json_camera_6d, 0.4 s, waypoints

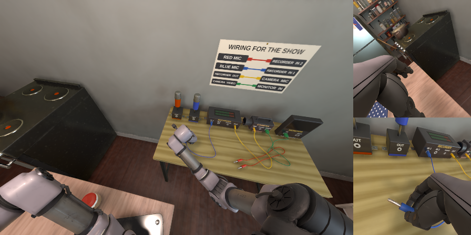R 55 160 794, -27 63 73, 78 -30 55, 8, tips 15 36 124, 22 59 125, 5 59 125, -12 42 56, -28 39 51. L -448 254 401, -3 59 81, 92 34 -21, 96, tips 15 12 123, 26 -105 124, 5 -106 125, -16 -106 122, -40 -102 103. Base. Head -46 49. Camera 780, 0 -66 -75
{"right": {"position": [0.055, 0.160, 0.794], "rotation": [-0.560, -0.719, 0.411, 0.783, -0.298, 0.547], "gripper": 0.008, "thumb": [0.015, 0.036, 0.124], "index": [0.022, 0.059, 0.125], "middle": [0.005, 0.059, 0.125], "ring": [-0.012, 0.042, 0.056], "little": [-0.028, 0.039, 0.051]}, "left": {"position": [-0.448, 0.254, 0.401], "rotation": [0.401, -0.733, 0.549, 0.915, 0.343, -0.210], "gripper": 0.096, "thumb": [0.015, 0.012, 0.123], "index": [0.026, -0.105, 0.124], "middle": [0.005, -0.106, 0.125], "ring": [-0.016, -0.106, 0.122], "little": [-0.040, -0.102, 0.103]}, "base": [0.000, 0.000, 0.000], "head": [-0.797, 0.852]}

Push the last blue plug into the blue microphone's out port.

{"right": {"position": [0.077, 0.129, 0.816], "rotation": [-0.349, -0.819, 0.455, 0.814, -0.025, 0.580], "gripper": 0.000, "thumb": [0.018, 0.057, 0.115], "index": [0.021, 0.047, 0.121], "middle": [0.005, 0.049, 0.120], "ring": [-0.012, 0.043, 0.056], "little": [-0.027, 0.039, 0.051]}, "left": {"position": [-0.448, 0.254, 0.401], "rotation": [0.401, -0.733, 0.550, 0.915, 0.343, -0.210], "gripper": 0.096, "thumb": [0.015, 0.012, 0.123], "index": [0.026, -0.105, 0.124], "middle": [0.005, -0.106, 0.125], "ring": [-0.016, -0.106, 0.122], "little": [-0.040, -0.102, 0.103]}, "base": [0.000, 0.000, 0.000], "head": [-0.797, 0.852]}
